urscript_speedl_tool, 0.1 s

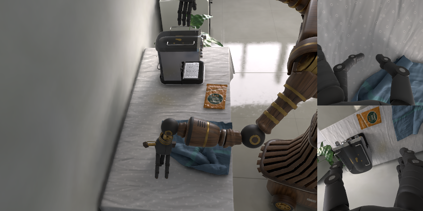R 58 770 1356, 0 100 0, -42 0 -91, 126, tips 0 -75 145, 23 74 147, 0 74 147, -23 74 147. L -147 1196 813, -32 95 -2, -12 -2 99, 26, tips 0 23 145, 23 -102 129, 0 -21 146, -23 -102 130. Camera 1290, -9 71 70, 99 12 0

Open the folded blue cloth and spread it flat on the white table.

speedl(in_tool([-0.007, 0.000, 0.003, 0.00, 0.00, 0.00]), a=5) # right
rq_move(0) # right
set_thumb([0.000, 0.000, 0.000]) # right
set_index([0.000, 0.000, 0.000]) # right
set_middle([0.000, 0.000, 0.000]) # right
set_ring([0.000, 0.000, 0.000]) # right
speedl(in_tool([-0.028, 0.220, 0.028, 0.18, -0.29, -0.54]), a=5) # left
rq_move(202) # left
set_thumb([0.000, 0.000, 0.000]) # left
set_index([0.000, 0.000, 0.000]) # left
set_middle([0.000, 0.000, 0.000]) # left
set_ring([0.000, 0.000, 0.000]) # left
